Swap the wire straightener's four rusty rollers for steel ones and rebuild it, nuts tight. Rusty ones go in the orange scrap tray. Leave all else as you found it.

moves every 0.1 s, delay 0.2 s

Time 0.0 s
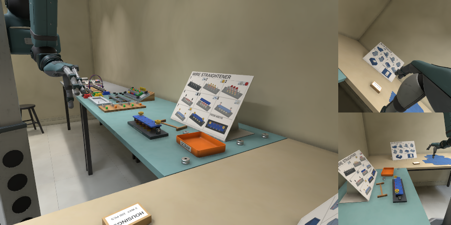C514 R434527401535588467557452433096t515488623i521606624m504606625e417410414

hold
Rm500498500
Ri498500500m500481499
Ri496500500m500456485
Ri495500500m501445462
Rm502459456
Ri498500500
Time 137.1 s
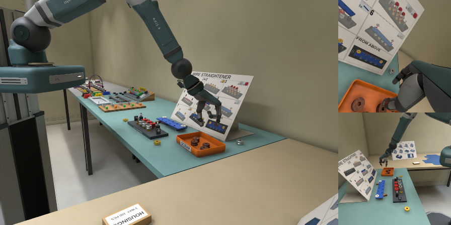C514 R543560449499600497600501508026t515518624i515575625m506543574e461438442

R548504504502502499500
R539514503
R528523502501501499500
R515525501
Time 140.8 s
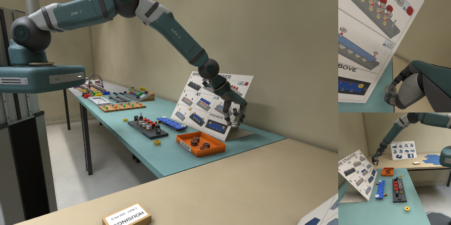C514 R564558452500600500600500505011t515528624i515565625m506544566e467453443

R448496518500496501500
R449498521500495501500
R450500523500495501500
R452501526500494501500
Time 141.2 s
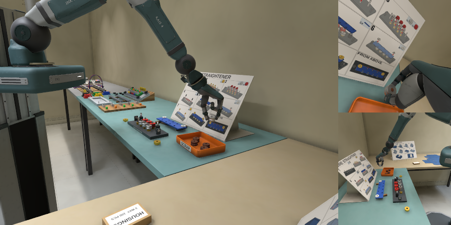C514 R542555459500600500600500510012t515528624i515565625m506545563e459436446

R452501527500493501500
R452501528500492500500
R453502529500492500500
R454502530500492501500
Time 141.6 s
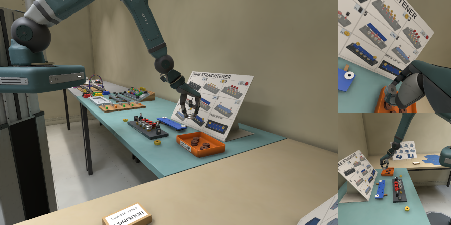C514 R524556468500600500598500518012t515528624i515565625m506545563e453427451

R454503530500491501500
R454503531500490501500
R454503531500490501500
R453503531500489500500
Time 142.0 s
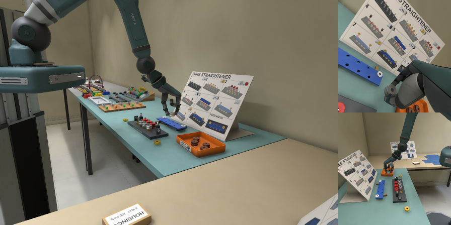C514 R502557481500600499595500532012t515528624i515565625m506545563e447422458

R453503531501489500500
R454503531501488500500
R454503531500488501500
R454504529500487501500
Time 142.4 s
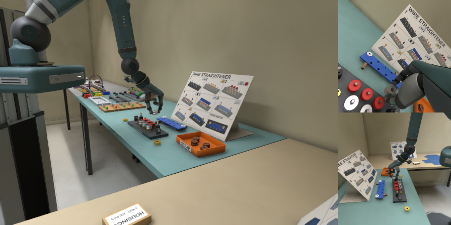C514 R483558494501600500588499547012t515528624i515565625m506545563e441420467

R458506527500488501500
R471512519500492500500
R485515511501496500500
R494511505
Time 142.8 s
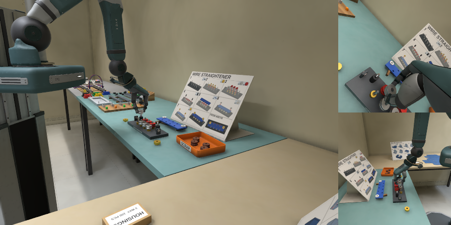C514 R466560505500600499579500562012t515528624i515565625m506545563e435420476

hold
hold
hold
R500500500
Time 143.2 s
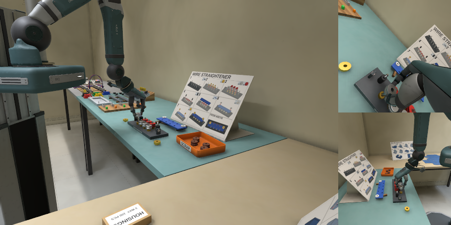C514 R463564507500600500578500563012t515528624i515565625m506545563e436424480

R499502500
R499505500
R500506500
R500506499
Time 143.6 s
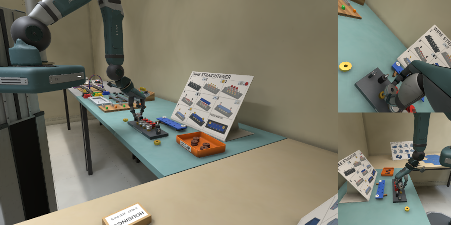C514 R463565507500600500578500563012t515528624i515565625m506545563e437424481

R500505499
R500505500
R500505500
R499506500
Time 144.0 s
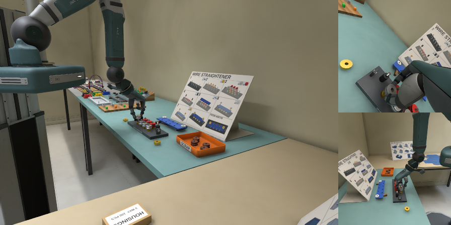C514 R463567507500600500578500563012t515528624i515565625m506545563e438426482

R499506500
R500506500
R500505500
R499505500
